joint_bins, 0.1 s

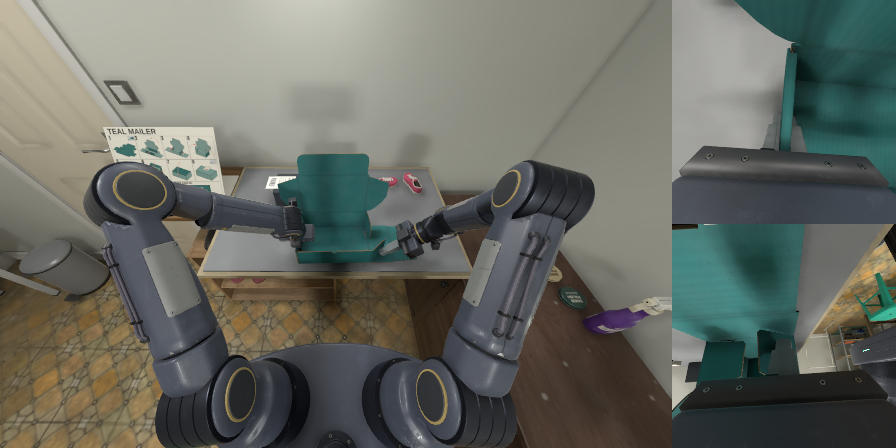R joints 4 44 -18 98 44 62 39, 458 -160 946, -5 74 -67, -100 -7 0, 0. L joints 7 44 24 110 93 -39 -99, 520 126 932, 42 2 -91, 2 -100 -1, 9. Torso joints 577. Base. Head 0 50. Camera 48 -1 1586, 64 0 -77, 0 -100 0

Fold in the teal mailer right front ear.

118 133 129 120 121 129 134 1 128 128 128 128 128 128 128 0 128 128 128 128 128 128
